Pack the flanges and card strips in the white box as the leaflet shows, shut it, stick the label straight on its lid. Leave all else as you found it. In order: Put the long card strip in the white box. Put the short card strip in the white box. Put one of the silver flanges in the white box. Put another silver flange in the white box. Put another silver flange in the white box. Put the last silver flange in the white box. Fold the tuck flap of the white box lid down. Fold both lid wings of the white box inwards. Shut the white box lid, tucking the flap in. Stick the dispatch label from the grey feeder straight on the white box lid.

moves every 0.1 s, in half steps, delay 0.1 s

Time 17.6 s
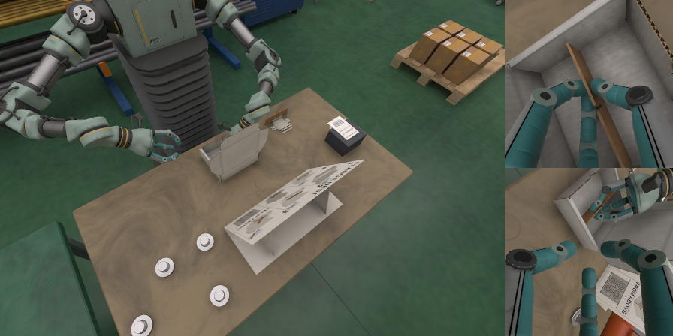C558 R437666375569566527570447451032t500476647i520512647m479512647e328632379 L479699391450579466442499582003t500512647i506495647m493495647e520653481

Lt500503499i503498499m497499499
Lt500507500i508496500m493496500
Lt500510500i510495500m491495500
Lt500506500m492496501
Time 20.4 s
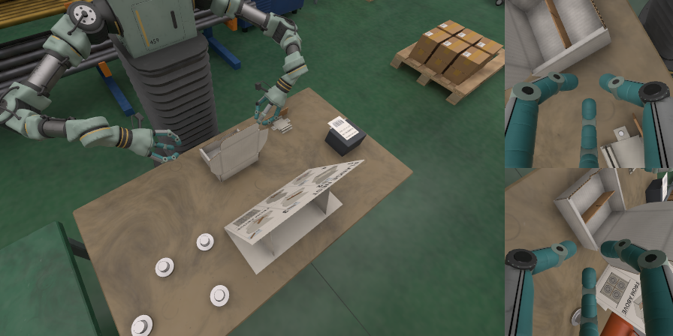C558 R437665375569567527570447451032t500476647i520512647m479512647e328632379 L520682431450579464441500581028t500522646i519489646m481489647e539639520

L587510589
L587508591
L583506589500500500500
L577506583
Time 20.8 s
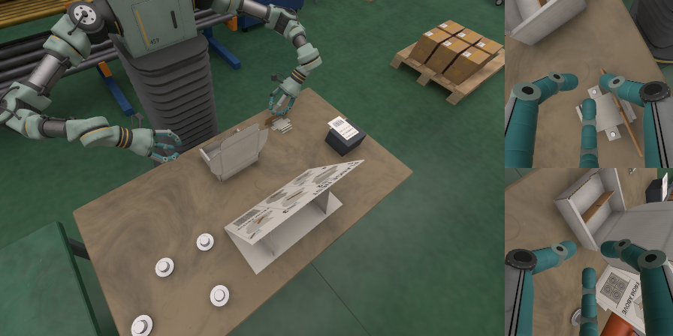C558 R437665375569567527570447451032t500476647i520512647m479512647e328632379 L534684445450579464441500581029t500522646i519488646m481489647e540636533

L563506567
L545504549
L526502530
hold
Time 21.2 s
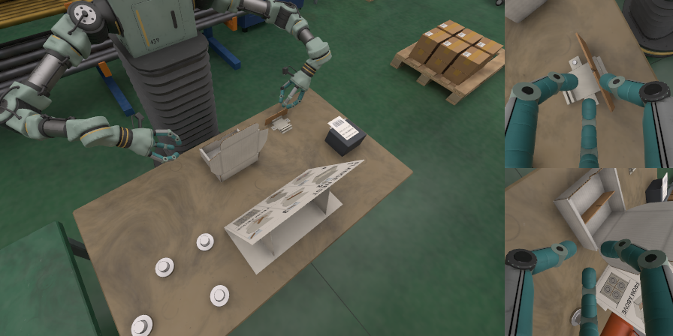C558 R437665375569567527570447452032t500476647i520512647m479512647e328632379 L544685455450579464441500581029t500522646i519488646m481489647e540634539

hold
hold
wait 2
L496496500
hold
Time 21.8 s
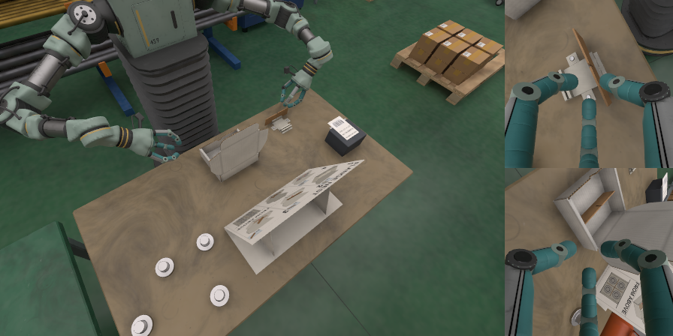C558 R437665375569567527570447452032t500476647i520512647m479512647e328632379 L544685455450579464441500581029t500522646i519488646m481489647e540634539

hold
hold
L496504500
L494510498498498500500
L490524496
